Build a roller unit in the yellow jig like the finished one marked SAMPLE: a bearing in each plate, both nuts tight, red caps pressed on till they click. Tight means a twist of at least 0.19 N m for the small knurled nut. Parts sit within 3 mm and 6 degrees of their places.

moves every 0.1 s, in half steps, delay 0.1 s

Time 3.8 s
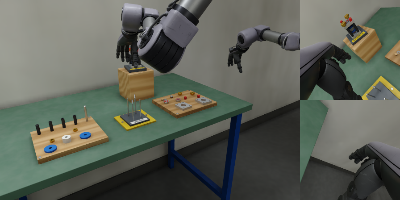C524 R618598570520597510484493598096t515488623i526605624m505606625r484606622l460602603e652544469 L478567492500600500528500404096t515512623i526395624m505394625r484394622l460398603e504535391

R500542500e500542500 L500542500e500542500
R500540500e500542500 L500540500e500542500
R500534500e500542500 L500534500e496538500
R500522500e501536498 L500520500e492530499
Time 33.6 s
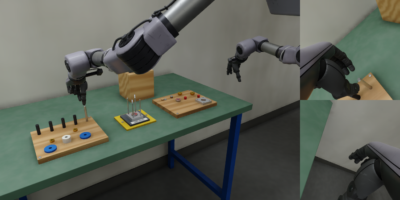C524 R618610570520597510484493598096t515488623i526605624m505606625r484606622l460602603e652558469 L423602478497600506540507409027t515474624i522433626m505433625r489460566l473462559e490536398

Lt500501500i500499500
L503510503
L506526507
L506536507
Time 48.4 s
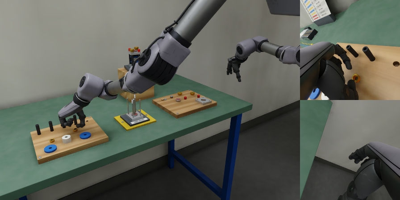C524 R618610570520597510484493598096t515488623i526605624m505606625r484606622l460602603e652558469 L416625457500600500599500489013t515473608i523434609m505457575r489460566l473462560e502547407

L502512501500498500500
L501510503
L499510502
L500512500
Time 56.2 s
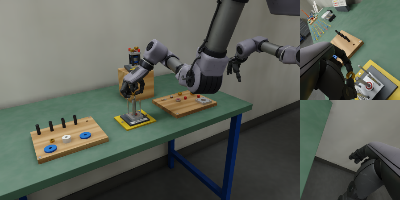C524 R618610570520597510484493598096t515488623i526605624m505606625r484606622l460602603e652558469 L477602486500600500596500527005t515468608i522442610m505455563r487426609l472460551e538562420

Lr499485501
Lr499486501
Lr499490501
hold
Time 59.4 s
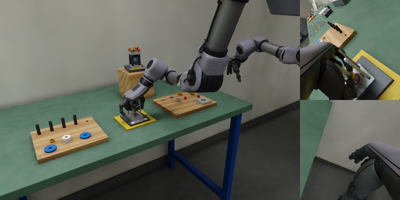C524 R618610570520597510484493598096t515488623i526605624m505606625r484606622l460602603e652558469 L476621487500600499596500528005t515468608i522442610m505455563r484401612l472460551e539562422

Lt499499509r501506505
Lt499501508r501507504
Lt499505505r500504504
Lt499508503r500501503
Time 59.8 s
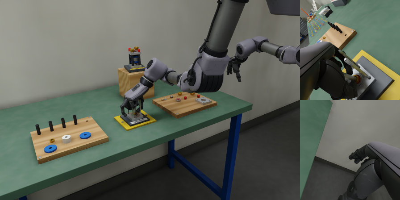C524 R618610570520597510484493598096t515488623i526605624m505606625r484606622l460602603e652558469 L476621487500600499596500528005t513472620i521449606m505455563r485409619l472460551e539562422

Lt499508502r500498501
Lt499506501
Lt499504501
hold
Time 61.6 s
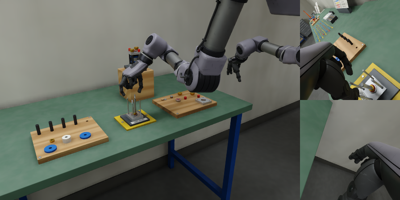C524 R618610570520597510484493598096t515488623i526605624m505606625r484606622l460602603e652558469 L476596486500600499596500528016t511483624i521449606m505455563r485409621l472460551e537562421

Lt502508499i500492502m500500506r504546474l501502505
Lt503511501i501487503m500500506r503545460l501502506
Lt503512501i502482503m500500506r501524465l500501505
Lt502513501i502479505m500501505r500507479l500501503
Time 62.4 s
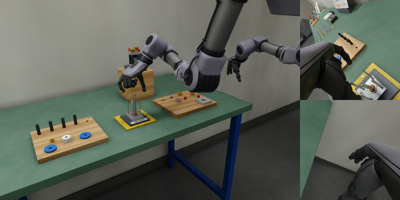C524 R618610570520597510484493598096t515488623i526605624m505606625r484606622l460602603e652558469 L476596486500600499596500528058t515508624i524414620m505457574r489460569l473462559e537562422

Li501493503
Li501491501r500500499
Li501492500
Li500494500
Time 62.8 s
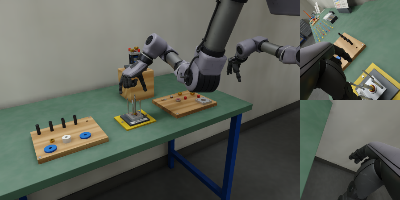C524 R618610570520597510484493598096t515488623i526605624m505606625r484606622l460602603e652558469 L476596486500600499596500528068t515512623i525401626m505457574r489460567l473462560e537562422

Li500496499
Li500497499
L492494493t500492501i499506500
L475484480500502500500t500489501i499507500
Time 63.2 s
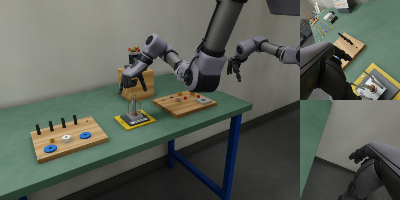C524 R618610570520597510484493598096t515488623i526605624m505606625r484606622l460602603e652558469 L476596486500600499596500528069t515511623i525399626m505457574r489460566l473462560e537562422

L455490461500504500500t500487501i499510500
L436508444500506500500t500489497i499509497
L427526434500506500500t500489491i499510492
L425536433502506501500t500490487i499510488
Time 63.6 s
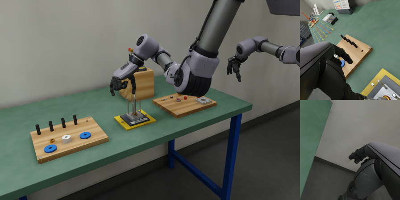C524 R618610570520598510484493598096t515488623i526605624m505606625r484606622l460602603e652558469 L465596477500600499597500525045t515495623i524412624m505457574r489460566l473462560e528561413

L426542436502506501500t501492489i500507489
L428544436499506502500t500497494
L428548436499506502500t500498500i500502500
L432550438502506501500t500490498i499510497m500500498r500500498l500500498
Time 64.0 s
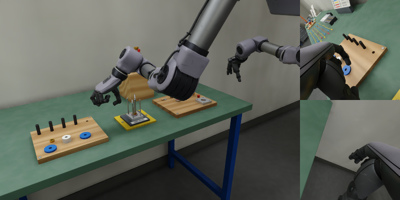C524 R618610570520598510484493598096t515488623i526605624m505606625r484606622l460602603e652558469 L449605463499600499598501520031t515485610i524421612m505457574r489460566l473462560e515556397

L433554440502506501500t500499500i500501500m500500501r500500499l500501500
L433558440501506503500t501494498i500506497m500500499r500500498l500500499
L444554451501506503500t500504499i500496499m500500501r500500501l500500501
L458548463
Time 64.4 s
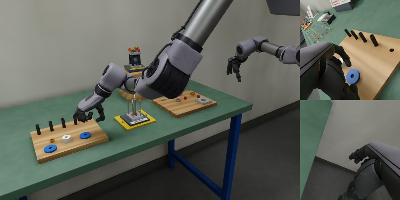C524 R618610570520598510484493598096t515488623i526605624m505606625r484606622l460602603e652558469 L434617450499600500599501516023t516480610i523428610m505457573r489460565l473463559e508550389

L476534478t500504499
L492516493
hold
hold
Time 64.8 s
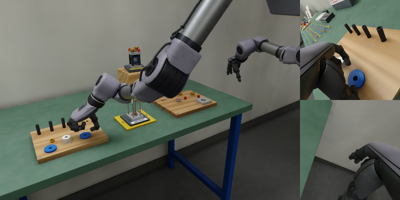C524 R618610570520597510484493598096t515488623i526605624m505606625r484606622l460602603e652558469 L430623446499600500599501515029t516484608i524423610m505457574r489460566l473463559e507550390

hold
L502502501
L502506501
L500510500497500501500
L500510500
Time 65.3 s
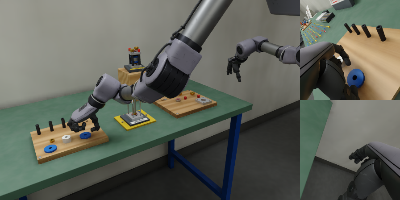C524 R618610570520597510484493598096t515488623i526605624m505606625r484606622l460602603e652558469 L430624446498600500599502515029t516484608i524423610m505457574r489460566l473463559e507550390

L501510498
L501510498
L500510500
L500510500
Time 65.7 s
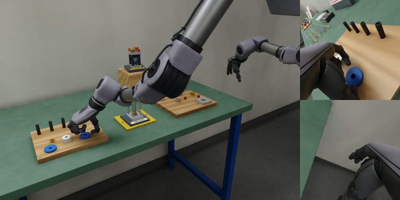C524 R618610570520597510484493598096t515488623i526605624m505606625r484606622l460602603e652558469 L430626445498600499599502515029t516484608i524423610m505457574r489460566l473463559e508551392

L500510500
L500510500
L500510500
L500510500
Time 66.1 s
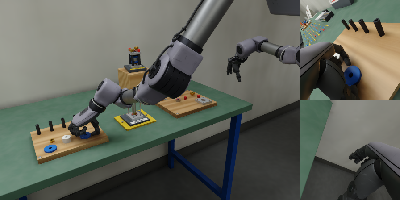C524 R618610570520597510484493598096t515488623i526605624m505606625r484606622l460602603e652558469 L430629446498600499599502515029t516484608i524423610m505457574r489460566l473463559e509552393

L500508500
L500500500
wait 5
L500502500t500497500i500501500
Lt500495500i500505500
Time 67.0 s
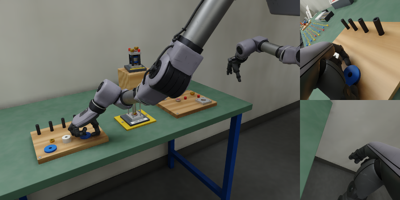C524 R618610570520597510484493598096t515488623i526605624m505606625r484606622l460602603e652558469 L430629446498600499599502515029t516484608i524423610m505457574r489460566l473463559e509552394

hold
Lt500494500i500505499
L503504499t501485497i499513495m500500497r500500497l500500498
Lt502477493i498521490
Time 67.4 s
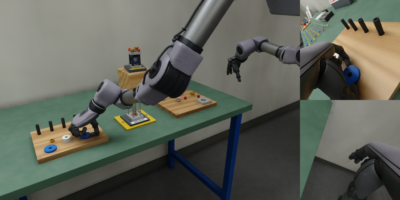C524 R618610570520597510484493598096t515488623i526605624m505606625r484606622l460602603e652558469 L430629446498600499599502515024t515480608i523426610m505457574r489460566l473463559e509552394

L501502498t502477493m500500497r500500497l500500497
Lt503478493m500500497r500500497
Lt504480494i499518493m500500497r500500497l500500498
L501502498t504481494i498517494m500500497r500500497l500500498
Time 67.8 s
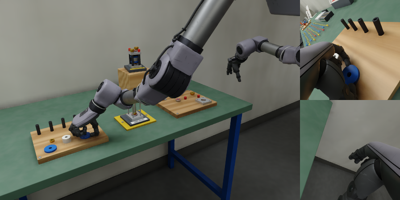C524 R618610570520597510484493598096t515488623i526605624m505606625r484606622l460602603e652558469 L430629446498600499599502515022t513479608i523427609m505457569r489460562l473463556e509552394

L501492498t504482494i499516494m500500497r500499497l500500498
L501480498t504483495i499515495m500500497l500499498
L498472499t504484495i499514495m500500497r500499498l500499498
L497474501t504485495r500499498l500499498
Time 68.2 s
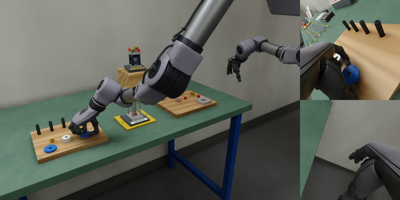C524 R618610570520598510484493598096t515488623i526605624m505606625r484606622l460602603e652558469 L430626445498600499599502515022t514478609i523427609m505457565r488459558l473462554e509552392

L500484500t504486495i499513495m500499498l500499498
Li499512496r500499499
Lt503487496m500499499r500499499l500499499
Li499511496l500499499
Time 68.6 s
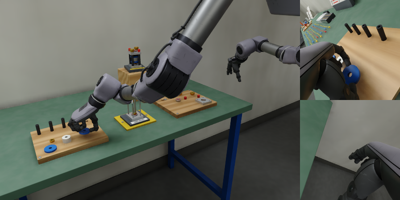C524 R618610570520597510484493598096t515488623i526605624m505606625r484606622l460602603e652558469 L430624445498600499599502515022t515479609i523427609m505456563r488458556l472461551e507550390

Lt503488496r500503505
Lr500501508
Lr500501508
Lt502487496r500500509
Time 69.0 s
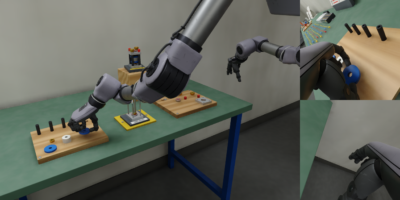C524 R618610570520597510484493598096t515488623i526605624m505606625r484606622l460602603e652558469 L430624445498600499599502515023t516479609i523427609m505455563r489459562l472460551e507550390

Lr500499509
Lr500498509
Lr500497509
Lr500496509
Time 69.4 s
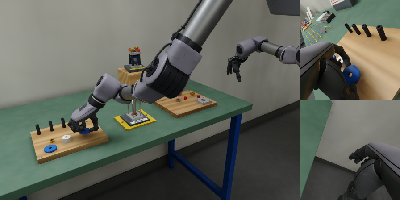C524 R618610570520597510484493598096t515488623i526605624m505606625r484606622l460602603e652558469 L430624445498600499599502515023t515479609i523427609m505455563r489458574l472460551e507550390

Lr500495509
Lr500495509
Lr500494509
Lr500493509
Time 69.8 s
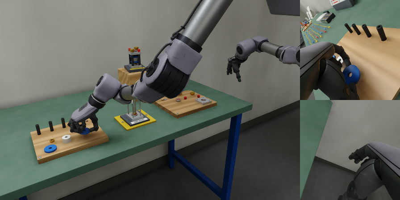C524 R618610570520597510484493598096t515488623i526605624m505606625r484606622l460602603e652558469 L430624445498600499599502515023t515479609i523427609m505455563r488452586l472460551e507550390

Lr499492508
L501496503r499491508
L513482511
L526466521500498500500
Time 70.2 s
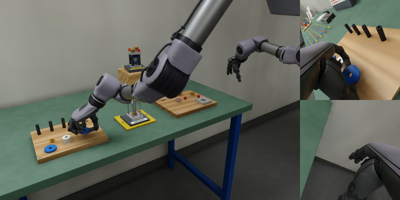C524 R618610570520597510484493598096t515488623i526605624m505606625r484606622l460602603e652558469 L431623446498600499599502515023t515479609i523427609m505455563r488442597l472460551e507550390

L544456536500496500500
L561452549501494498500
L569452556501494498500
L572454557500494500500
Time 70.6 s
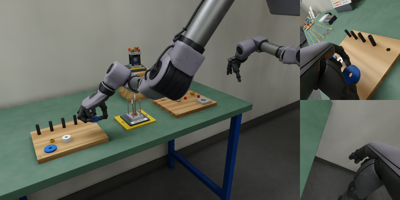C524 R618610570520597510484493598096t515488623i526605624m505606625r484606622l460602603e652558469 L441613454498600500598502518023t515479609i523427609m505455563r488440598l472460551e509551389

L572458557498494499500
L572462557499494497500
L573464562501494498500
L575468563500494500500
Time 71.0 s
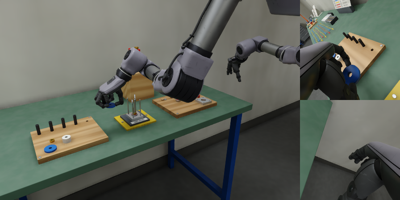C524 R618610570520597510484493598096t515488623i526605624m505606625r484606622l460602603e652558469 L456604466498600500597502523023t515479609i523427609m505455563r488440598l472460551e518557397

L577474561500494500500
L576480559501494498500
L564498550
L544516536498498499500
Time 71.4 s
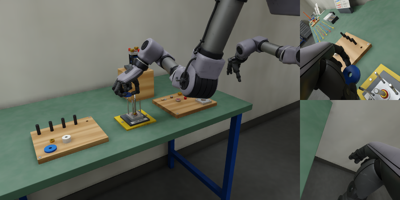C524 R618610570520597510484493598096t515488623i526605624m505606625r484606622l460602603e652558469 L473599480498600500596502527023t515479609i523427609m505455563r488440598l472460551e532562412

L525516520
L512508509
hold
L500502500
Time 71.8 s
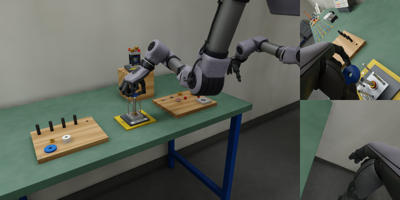C524 R618610570520597510484493598096t515488623i526605624m505606625r484606622l460602603e652558469 L477602483498600499596502527023t515479609i523427609m505455563r488440598l472460551e539563418

hold
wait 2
Lr500502504
Lr500504503
Lr499492506
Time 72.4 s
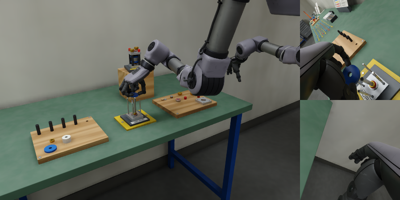C524 R618610570520597510484493598096t515488623i526605624m505606625r484606622l460602603e652558469 L477602483499600499596502527023t515479609i523427609m505455563r488440600l472460551e539563418

Lr499488506
Lr499487506
Lr499486504
Lr499486503
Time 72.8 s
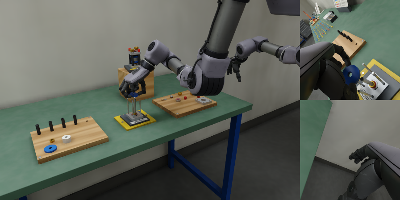C524 R618610570520597510484493598096t515488623i526605624m505606625r484606622l460602603e652558469 L477602483499600499596502527023t515479609i523427609m505455563r487430607l472460551e539563418

Lr499485503
Lr499485501
Lr499486501
Lr499489501
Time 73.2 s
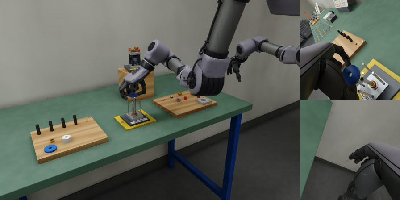C524 R618610570520597510484493598096t515488623i526605624m505606625r484606622l460602603e652558469 L477602483499600499596502527023t515479609i523427609m505455563r485411611l472460551e539563418

hold
hold
L502502505
L503504508
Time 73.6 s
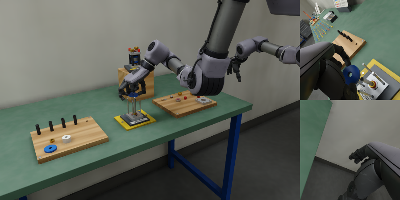C524 R618610570520597510484493598096t515488623i526605624m505606625r484606622l460602603e652558469 L477602483499600499596502527023t515479609i523427609m505455563r484401612l472460551e539563418

L505504510
L505504510502498501500
L503504510
L503504510
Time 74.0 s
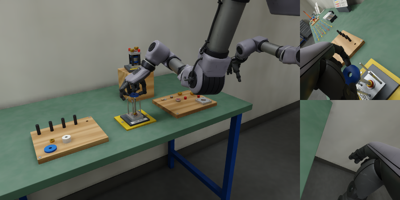C524 R618610570520597510484493598096t515488623i526605624m505606625r484606622l460602603e652558469 L478603485498600500596502528023t515479609i523427609m505455563r484401612l472460551e540563419

L502506507
L500508504
L501510503
L500512500
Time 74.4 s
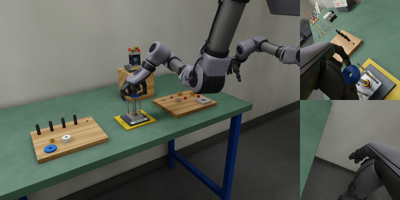C524 R618610570520597510484493598096t515488623i526605624m505606625r484606622l460602603e652558469 L479604487498600500596502528023t515479609i523427609m505455563r484401612l472460551e540563421

L500512500
L500512500
L500510500
L498510499
